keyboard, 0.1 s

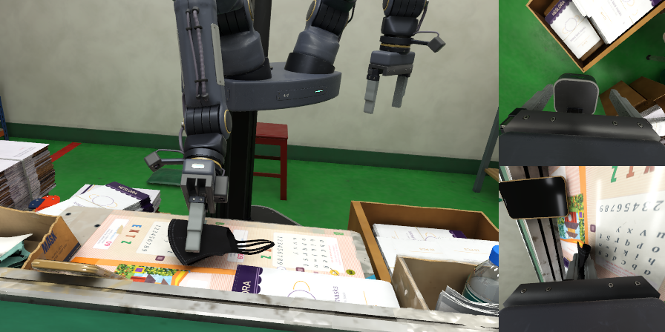R -65 333 479, -1 64 -77, 1 77 64, 8. L 325 185 865, 0 100 0, -76 0 -65, 110. Camera 1062, 2 38 92, 100 -6 0

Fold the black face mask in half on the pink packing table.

R> f2 w2 z14
